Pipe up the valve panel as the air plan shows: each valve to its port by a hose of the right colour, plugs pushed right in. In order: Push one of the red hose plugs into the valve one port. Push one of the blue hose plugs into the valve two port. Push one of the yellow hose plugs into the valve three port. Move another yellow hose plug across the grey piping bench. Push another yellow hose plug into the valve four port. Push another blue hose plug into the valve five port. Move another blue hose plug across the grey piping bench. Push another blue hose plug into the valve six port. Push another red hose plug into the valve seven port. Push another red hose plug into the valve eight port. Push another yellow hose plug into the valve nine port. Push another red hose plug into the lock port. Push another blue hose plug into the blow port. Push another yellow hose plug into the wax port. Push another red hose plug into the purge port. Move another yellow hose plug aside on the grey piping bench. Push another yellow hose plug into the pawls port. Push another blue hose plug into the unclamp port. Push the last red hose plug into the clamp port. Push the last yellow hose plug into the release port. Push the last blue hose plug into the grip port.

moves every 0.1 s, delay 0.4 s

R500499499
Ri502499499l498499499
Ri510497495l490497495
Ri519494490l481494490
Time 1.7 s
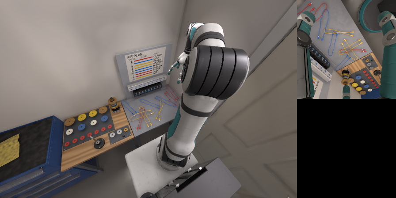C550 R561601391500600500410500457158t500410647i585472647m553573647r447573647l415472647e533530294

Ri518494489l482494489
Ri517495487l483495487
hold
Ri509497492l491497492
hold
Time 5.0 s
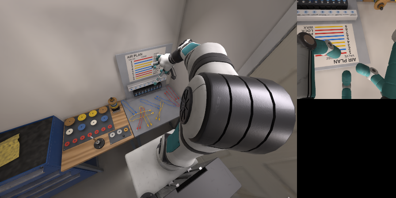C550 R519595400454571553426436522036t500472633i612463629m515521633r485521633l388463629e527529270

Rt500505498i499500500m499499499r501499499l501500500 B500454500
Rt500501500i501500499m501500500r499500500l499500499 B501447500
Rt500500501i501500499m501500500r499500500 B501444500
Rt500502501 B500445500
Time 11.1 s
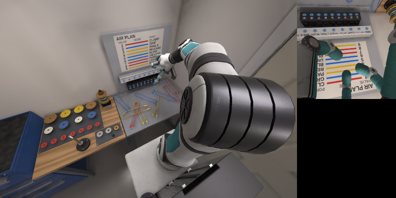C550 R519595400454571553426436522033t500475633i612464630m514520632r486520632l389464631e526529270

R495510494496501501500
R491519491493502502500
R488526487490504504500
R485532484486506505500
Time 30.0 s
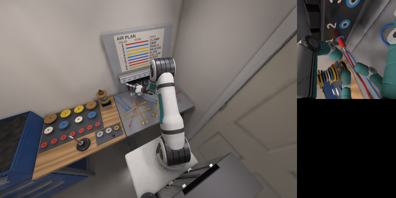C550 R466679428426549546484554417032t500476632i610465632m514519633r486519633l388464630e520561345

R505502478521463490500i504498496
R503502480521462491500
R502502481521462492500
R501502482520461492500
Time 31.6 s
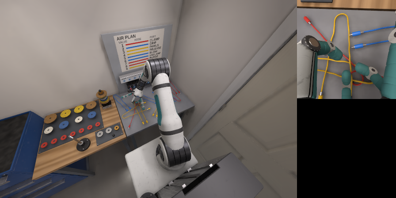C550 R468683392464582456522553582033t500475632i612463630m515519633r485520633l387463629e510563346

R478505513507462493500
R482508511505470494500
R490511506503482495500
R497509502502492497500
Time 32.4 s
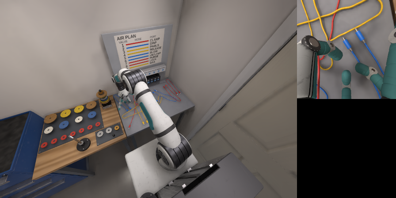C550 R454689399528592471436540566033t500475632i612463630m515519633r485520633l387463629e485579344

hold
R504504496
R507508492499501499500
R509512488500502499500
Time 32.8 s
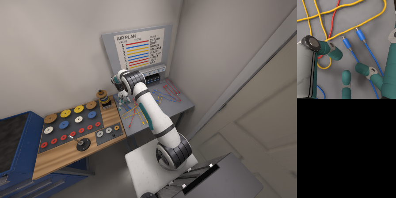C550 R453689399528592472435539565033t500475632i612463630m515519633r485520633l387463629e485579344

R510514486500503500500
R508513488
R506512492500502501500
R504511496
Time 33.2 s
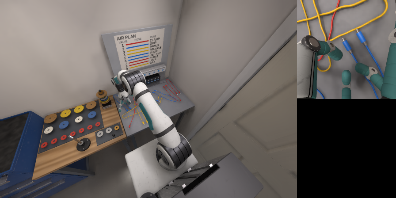C550 R455692397528591471436540566033t500475632i612463630m515519633r485520633l387463629e485578344

R503509498
R501506499
R501503500
R501501500
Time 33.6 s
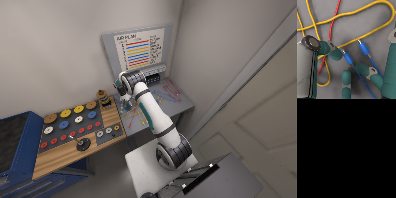C550 R457698393527592470438540568033t500475632i612463630m515519633r485520633l387463629e485578344

hold
hold
Rt500503500i501500499m497498500r502498500
Rt500507500m495495500r504496500
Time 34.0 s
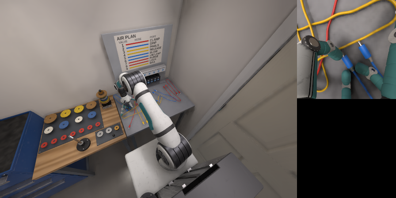C550 R458701392526592470438540568032t500475632i612463630m515519632r485519632l387463629e485579345

Rt500510500m494493500r506493500
Rt500508500r505494501
Rt500502498i501500499m498498498r502499499l502500502
Rt500500498i498501502m498499498r502499498l504501504
Ri495502504l506502505
Ri494502505l506502505
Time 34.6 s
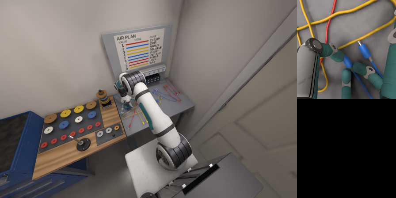C550 R458701392526592470438540568018t500484633i611464631m511513633r489514633l387463629e485579345

Ri495501504l506502505
R501500499i494502504l506502505
Ri496501503l506502504
Rt500501500m497498499r502499499l506502504
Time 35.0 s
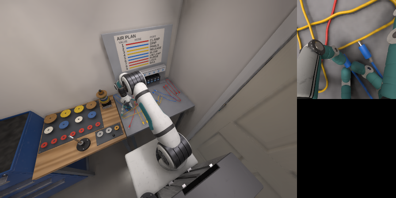C550 R458701392527592470438540568016t500485631i607466634m510512632r489513632l392465633e485579345

Ri497501502l506502504
Ri498501501l506502504
R502498500t500501500r503499499
R502495500i498501501
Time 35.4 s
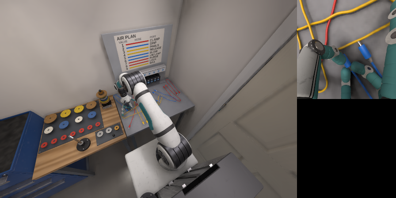C550 R458701392527592470438540568015t500485631i601467639m510512632r489512632l399467639e485579345

R501492499i497501502m497499498
R501489499t500501500i496501502
R501486500
R501483500
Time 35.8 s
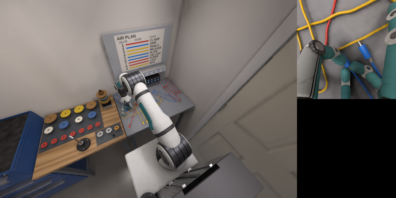C550 R458701392527592470438540568014t500486630i599468640m510511632r489512632l405469642e485579344

R501481500i498500501r503498498
R501481500
R502486499
R502493499
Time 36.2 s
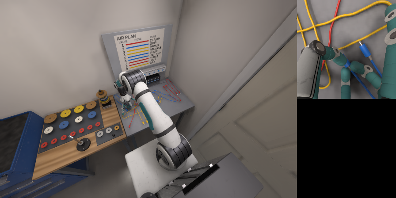C550 R458696392527592470438540568013t500487630i595469642m510511632r489512632l406469643e486576343

hold
R501499500
hold
R502496501502498500500t500501499i499501500m496498497r504498497
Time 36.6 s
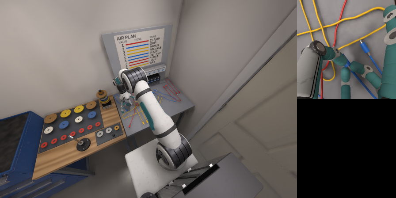C550 R458690392526592470438540568013t500487630i593469643m510511632r489512632l406469643e487573342

R503492503504495501500t500502499i498501501r504497497l502501501
R504487506508489503500i498501501m496497497
R506482510512481504500i498501501l502501501
R507479511514475504500i498501501l502501501
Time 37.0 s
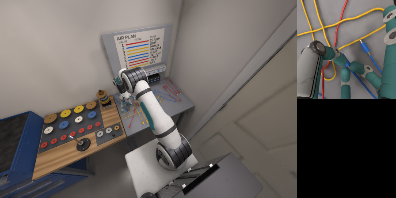C550 R458689392527592471438540568013t500487630i593469643m510511632r489512632l406469643e487572341

R507480511515471504500m496498498l502501501
R507482510515469504500l502501501
R507484510515468503500l502500501
R507486511514468503500
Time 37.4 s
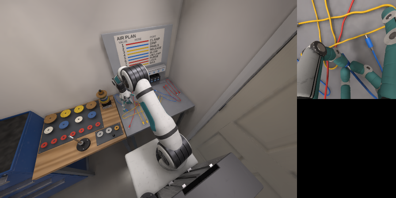C550 R459685396527595486426530560011t500489629i591470644m510510631r489511632l407470644e489564336

R507487511513468503500
R509488512512468502500
R509490512512468502500
R509492513512468503500
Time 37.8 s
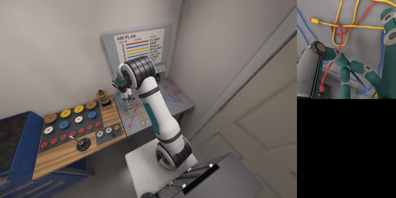C550 R462676403519595524403515518010t500489629i590471645m510509632r489511632l410471645e496549324

R510495514511468503500
R510498515510471502500
R509501513509476501500
R508503512509478501500
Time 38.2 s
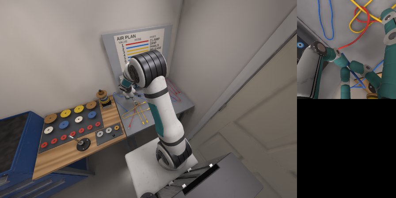C550 R465672409498589546405512471010t500489629i590471645m509509632r489511632l410471645e504543319

R509505514511476502500
R511509516514473502500
R512513516515472503500
R511516516515472505500
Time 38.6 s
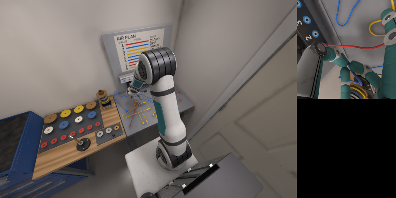C550 R467672415475581552425518437010t500489629i590471645m509509632r489511632l410471645e510543323

R510518517515473506500
R508518519514475506500
R504515520512480505500
R500510519510486505500t500501500m496498498r505497498
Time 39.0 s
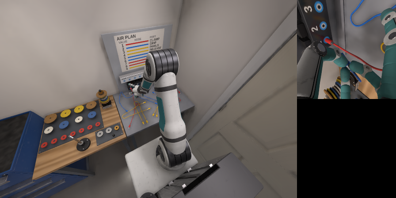C550 R471676422451569552455532416010t500489629i590471645m509509632r490510632l410471645e516551335

R497504515507492503500
R497500510
R498499505t500501500m495498497
hold
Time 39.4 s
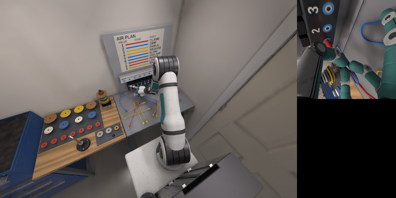C550 R472683430429555544483547413010t500489629i590471645m509509632r490510632l410471645e522565348

Rt500501500
Rt500501500
hold
Rr505497497
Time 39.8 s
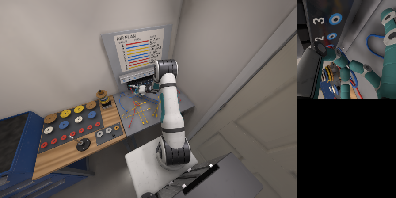C550 R471684434426552543486550415009t500490629i590471645m510508632r490510632l410471645e522567350

hold
R500499499m495497497
hold
hold
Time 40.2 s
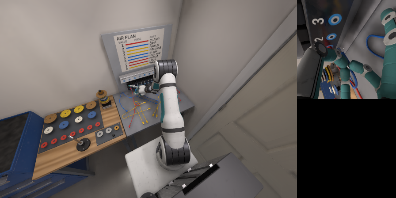C550 R471684434426552543486550415008t500491629i590471645m510509632r490510632l410471645e522567350

hold
R500497503500500501500t500501500
R499496507
R499497509
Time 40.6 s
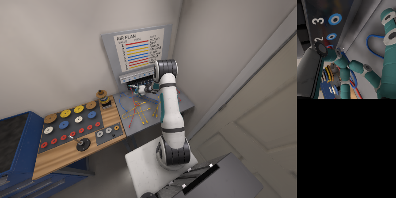C550 R471684434426552543486550415007t500491629i590471645m510508632r490509633l410471645e522567350

R499498508
R498498507m494497497
R497498506
R497498506
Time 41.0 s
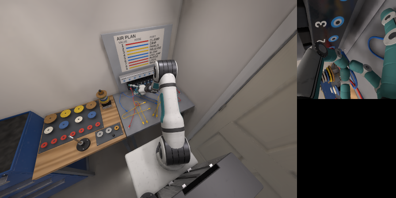C550 R471683436426551543485550415007t500491629i590471645m509508632r490509633l410471645e522568351

R498499505
R499498503r506497496
R500496502
R500495503t500501500
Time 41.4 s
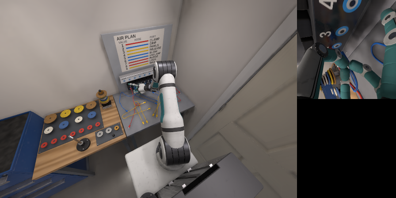C550 R470683440426551543485550415007t500492629i590471645m509508633r490509633l410471645e522570352

R500496503
hold
R500497502m494497496
hold
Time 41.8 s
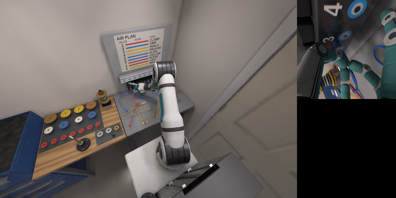C550 R469683441426552543485550414006t500492629i590471645m509508633r490509633l410471645e522570352

hold
Rt500502500m494496495r506496496
R500498502t500503498m493494493r507494494
R499498503t500504498m492494493r508494494
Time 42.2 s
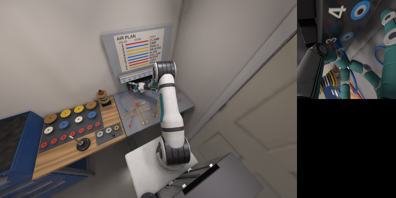C550 R469682442426552543486550414006t500492629i590471645m509508633r490509633l410471645e522570352

R498498505
R497498507
R497498508m492494494r508494494
R497498508
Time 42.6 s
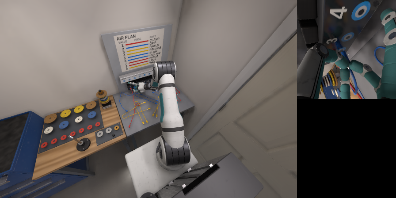C550 R469682442426552543486550414006t500494628i590471645m509508633r490509633l410471645e522570352

R497497507
R497497508
hold
hold
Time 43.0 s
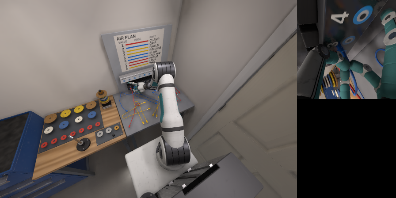C550 R468682444426552542486549414004t500496627i590471645m509508632r490508632l410471645e521571353

R499497503t500499502m493495496r507495496
R500497500t500498502i499500500r507496496
R501498498t500497503m494496497r506497497
R502498496
R503498494m494497497
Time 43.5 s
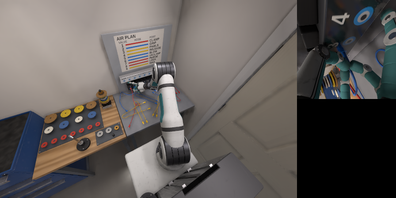C550 R468682444426552542486549414004t500496627i590471645m509508632r490509632l410471645e521571354

R504498493i501500500m494498497r505498497l500500499
R504498492i503499499l498500499
R504498493i504499499r505499498l497499498
Ri504499498l496499498
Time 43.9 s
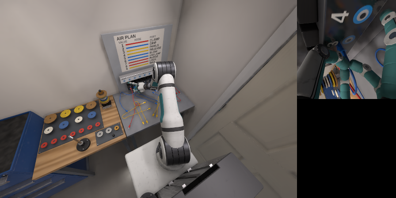C550 R469682442426552543485550415004t500494629i589471645m510507633r490508633l410471645e522570352

Rt500500501l496499498
Ri502499498r504500498
Ri502499499l497499499
Ri503499499m496499498l498499499
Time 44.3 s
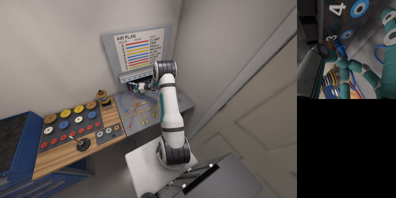C550 R470682440426551543485550415002t500493630i592470644m508506633r492506632l409470644e522569351

R503499495t500496501i506498497m498503499r502503499l495498497
R504498493t500488502i512496492m503509500r497509500l489496492
R506496491t500484502i512496491m506514500r495513500l485495488
R508495490t500487501i510497492m507512500r494512500
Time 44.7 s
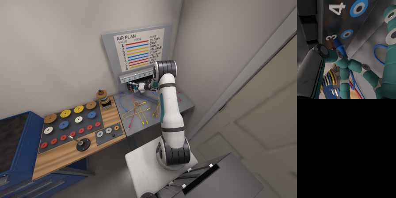C550 R470682440426551543485550415002t500493631i594469642m508506633r492506633l405469642e522569351

R510494487i507498494r496507500l492498494
R512492483499501499500m502503500
R513492479496508495500
R513493477492517490500
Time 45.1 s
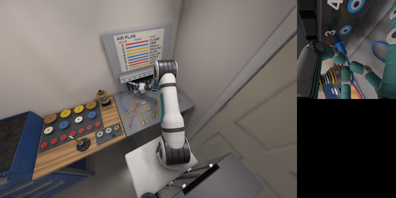C550 R472681438426551543485550415023t500480633i607465634m511515632r489515632l392465633e523566350

R509498476489523486500
R506504478487526484500
R504507480485527483500
R503507481485527483500
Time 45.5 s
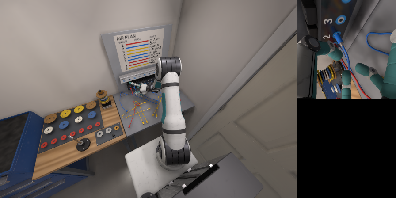C550 R477678430433557547480547414033t500475633i612464630m515520632r486520632l387463629e523556341

R504506482487528484500
R504505483489529484500
R505505482489530484500
R506505482489530484500
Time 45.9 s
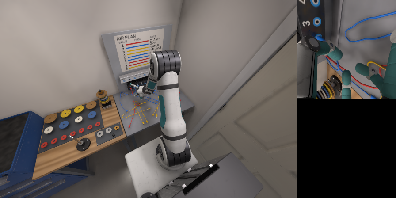C550 R481681421469579552456536418033t500475633i613464630m514520632r486520632l387464629e514547330

R506507481488529485500
R505509482489526488500
R504511487492518492500
R502511494495509495500
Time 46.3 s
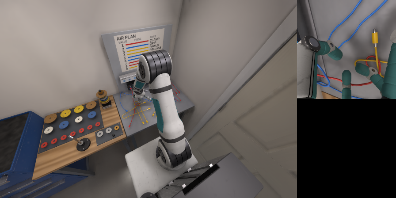C550 R484684413510591541431536437033t500475633i613464630m514520632r486520632l387464629e504549329

R501506498
hold
hold
R501500500
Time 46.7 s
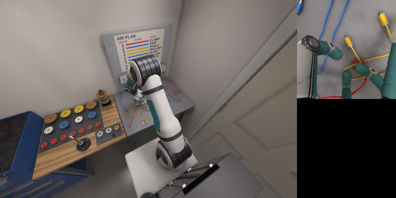C550 R486688406534592520419540456033t500475633i613464630m514520632r486520632l387464629e498556333

hold
R505504502500501500500
R510508503500502500500
R514513505
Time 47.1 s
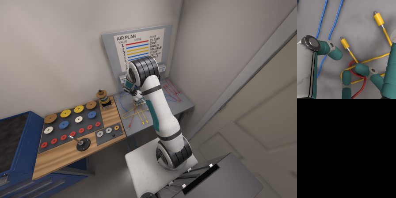C550 R486689406535592519419540456033t500475633i613464630m514520632r486520632l387464629e497556334

R516515506500501501500
R514514505
R510512503501501500500
R506511502
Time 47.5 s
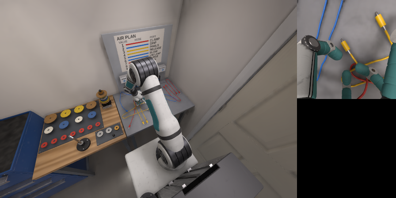C550 R488691406536592518419540458033t500475633i613464630m514520632r486520632l387464629e498557335

R503509500500500500500
R501506500
R500503500
R501501499
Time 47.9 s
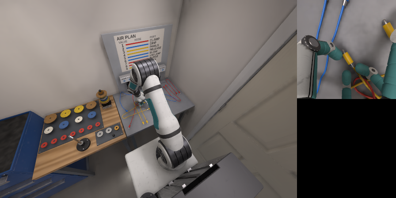C550 R494699409536592518418540459033t500475633i613464630m514520632r486520632l387464629e499562340

R501501499r500500501
hold
hold
Rt500504500m498498501r501498501
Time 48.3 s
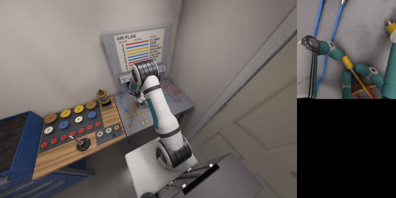C550 R494701409535592518418540459033t500475633i613464630m515519632r486520632l387464629e499563341

Rt500507500m496496501r503495500
Rt500510500m494493500r505493500
Rt500510500m493492500r507492500
Rt500501499m499499499r501499499l502500501
R501500499t500499498i496501503m499500497r501500497l505501505
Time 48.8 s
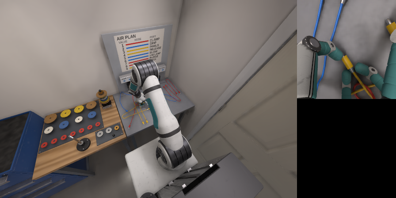C550 R494701409535592518418539459030t500477633i613464630m514518633r486518633l387464629e499563341

Ri494502506l506502505
R501500500t500504498i494502505m496497498r504497498l506502505
Rt500504499i494502505l506502505
R501500499i494502505l506502505
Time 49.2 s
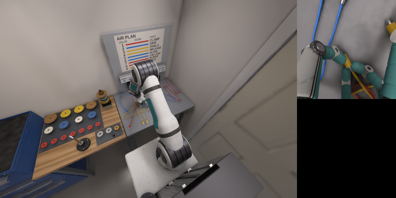C550 R494701409535592518418540459017t500485632i611464631m511513632r489513632l389464631e499563341

Ri494502505r504497498l506502504
Rt500500501l505502504
R502499500i499500500l504501503
R502496500l503501502
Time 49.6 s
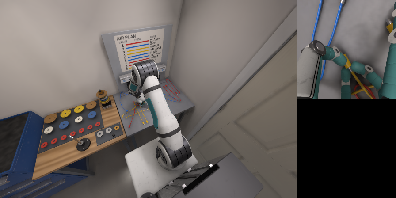C550 R494701409535592518418540459013t500488630i604466637m510512632r490512632l396466637e499563341

R501492499l500500499
R501489499l499500499
R501486500m496498497l501500501
R501483500r505498497l504501502
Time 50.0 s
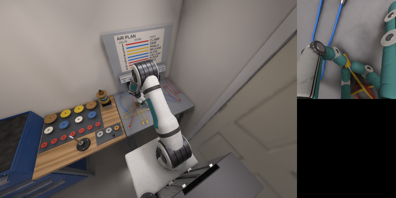C550 R494701409536592518418540459013t500487631i599468641m510511632r490511632l402468641e499563341

R501482499l503501501
R501481499l501500500
R501486500m495499497l502501501
R501493500
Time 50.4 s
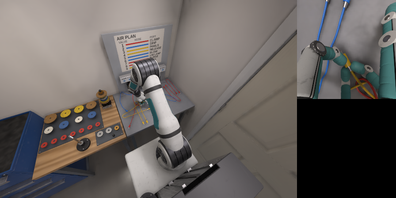C550 R494696409535592518418540459013t500487631i597468642m510511632r490511632l402468641e500560339

hold
Rt500501499m497498498r503498498
hold
Rt500501500
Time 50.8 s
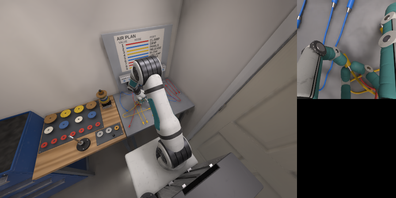C550 R494690409535592518418540459013t500487631i597468642m510511632r490511632l406469643e501556336

R501499500t500501500m496498498r504498498
R500495502502497502500t500502499i504499497m496497497r504497497l502500501
R499491506504492504500i503499498l503501501
R498487509507485506500
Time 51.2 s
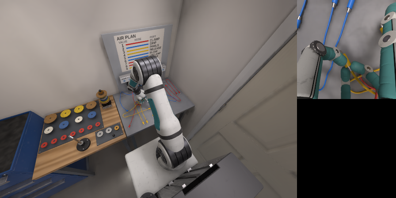C550 R494690409536592518418540459012t500488630i597468642m510511632r490511632l407470643e501556336

R497485512510480509500l502501501
R496485513511477511500m495497497r505497496
R496487513510475512500l501500501
R497489513510474513500t500501500r505497497
